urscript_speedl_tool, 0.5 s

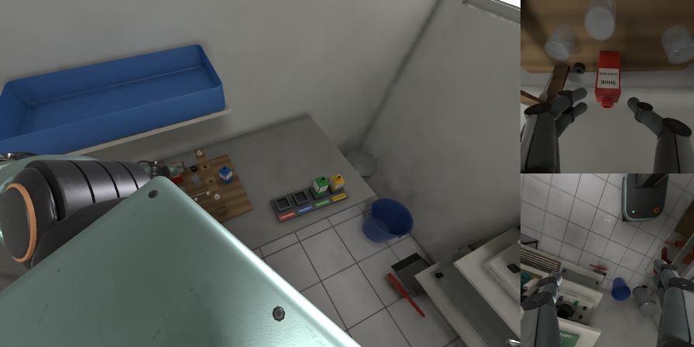R 517 507 -84, 0 100 0, -77 0 64, 126, tips 0 -75 146, 12 74 147, -12 74 147. L -374 742 536, -20 75 64, -95 1 -31, 57, tips 0 38 145, 12 -37 147, -12 -37 146. Base. Head 40 55. Camera 875, 0 82 57, 100 0 0

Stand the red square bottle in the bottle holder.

speedl(in_tool([0.000, 0.000, 0.000, 0.00, 0.00, 0.00]), a=5) # right
rq_move(0) # right
set_thumb([0.000, 0.000, 0.000]) # right
set_index([0.000, 0.000, 0.000]) # right
set_middle([0.000, 0.000, 0.000]) # right
speedl(in_tool([-0.003, 0.003, 0.023, -0.01, 0.00, 0.00]), a=5) # left
rq_move(140) # left
set_thumb([0.000, 0.000, 0.000]) # left
set_index([0.000, 0.000, 0.000]) # left
set_middle([0.000, 0.000, 0.000]) # left
set_base([0.000, 0.000, 0.000])
set_head([0.00, 0.00])
